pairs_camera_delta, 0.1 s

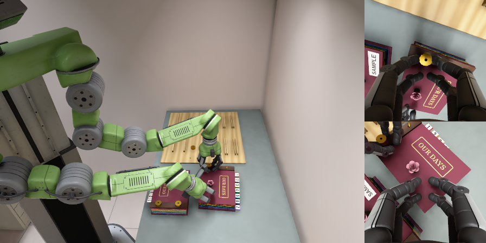R 97 286 1039, 49 42 76, 66 39 -64, 12, tips 18 -14 146, 18 14 147, -18 14 147, -18 -15 147. L 125 205 1152, 7 82 57, 98 -16 11, 19, tips 19 18 147, 18 -17 147, -18 -11 145, -18 11 145. Base. Camera 904, -7 -82 -57

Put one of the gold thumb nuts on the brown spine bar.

R: position x=-1 y=+4 z=+2 rotation rx=+0.0 ry=-0.2 rz=+0.2 grip=+1 thumb thumb_x=+0 thumb_y=+0 thumb_z=+0 index index_x=+0 index_y=+1 index_z=-1 middle middle_x=+0 middle_y=+4 middle_z=+1 ring ring_x=+0 ring_y=-2 ring_z=+1 | L: position x=-8 y=+1 z=+2 rotation rx=+1.9 ry=+21.8 rz=+15.4 grip=-15 thumb thumb_x=-1 thumb_y=-4 thumb_z=-1 index index_x=+1 index_y=+4 index_z=-1 middle middle_x=+0 middle_y=-3 middle_z=+1 ring ring_x=+0 ring_y=+2 ring_z=+1 | base forward=+0 left=+0 turn_left=+0.0
